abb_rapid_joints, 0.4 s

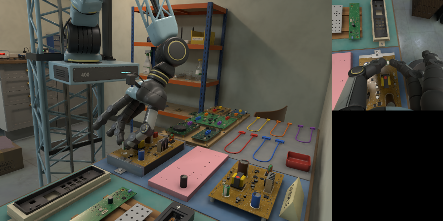R joints 18 39 20 122 108 -51 58, 594 -170 67, -3 -57 -82, -100 -2 5, 8, tips 0 -17 176, 30 99 175, 0 14 178, -30 101 174. Torso joints 495. Camera 1084 -544 315, -66 71 -26, 72 69 5
MoveAbsJ [18.5,38.6,20.5,122.0,108.5,-51.1,57.8], vmax, fine, tool0;
g_MoveTo 7.6;
Set_thumb [0.0,-16.6,175.5];
Set_index [30.3,98.6,175.0];
Set_middle [0.0,14.3,178.1];
Set_ring [-30.3,100.9,174.1];
Set_torso [495.0];

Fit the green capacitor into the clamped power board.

MoveAbsJ [18.3,39.1,20.4,121.6,108.9,-51.4,58.2], vmax, fine, tool0;
g_MoveTo 0.0;
Set_thumb [0.0,-9.9,173.0];
Set_index [30.3,98.8,175.1];
Set_middle [0.0,2.5,173.7];
Set_ring [-30.3,100.8,174.2];
